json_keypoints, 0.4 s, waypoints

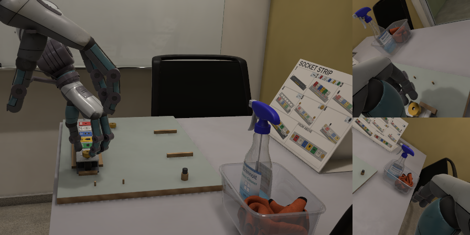R 614 -323 312, 0 0 -100, 100 0 0, 119, tips 21 -14 152, 30 130 154, 6 130 155. L 656 31 87, -1 -1 -100, -80 61 0, 32, tips 21 -32 154, 34 -84 154, 9 -84 155. Base. Camera 638 -946 487, 24 92 -31, 97 -24 5
{"right": {"points": [613.9, -322.5, 432.2, 544.3, -322.6, 312.3, 683.3, -322.6, 312.1], "thumb": [21.3, -13.6, 151.9], "index": [29.9, 129.6, 153.6], "middle": [5.7, 130.3, 154.5]}, "left": {"points": [657.1, 32.9, 206.7, 635.3, 46.9, 86.6, 676.8, 15.3, 86.8], "thumb": [21.4, -31.6, 153.5], "index": [33.8, -83.8, 154.2], "middle": [8.7, -84.3, 154.7]}, "base": [0.0, 0.0, 0.000]}

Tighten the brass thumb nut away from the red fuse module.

{"right": {"points": [613.5, -323.3, 432.6, 543.9, -323.3, 312.7, 682.9, -323.3, 312.6], "thumb": [21.2, -13.5, 151.9], "index": [30.0, 129.5, 153.6], "middle": [5.7, 130.2, 154.5]}, "left": {"points": [655.3, 30.3, 207.1, 629.0, 28.2, 87.2, 681.2, 29.6, 87.1], "thumb": [21.6, -31.6, 153.6], "index": [33.7, -83.0, 154.2], "middle": [8.8, -84.5, 154.7]}, "base": [0.1, -0.1, 0.000]}
